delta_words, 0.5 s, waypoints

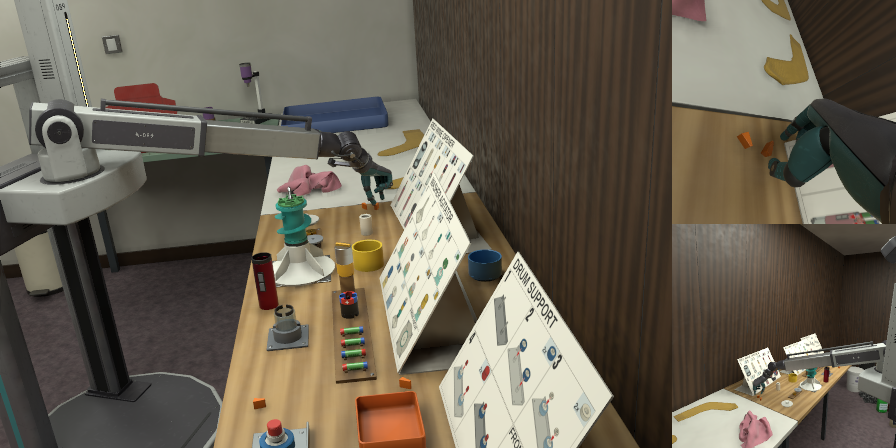R 52 758 2086, 10 99 -7, 59 0 81, 15, tips 15 23 122, 15 72 123, 6 36 87, -9 31 78, -19 32 70. Base. Camera 1555, -4 37 93, 99 10 0

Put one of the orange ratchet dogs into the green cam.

R left 6 down 24 away 6 open 1t500500500i500500500m500500500r500500499l501500501
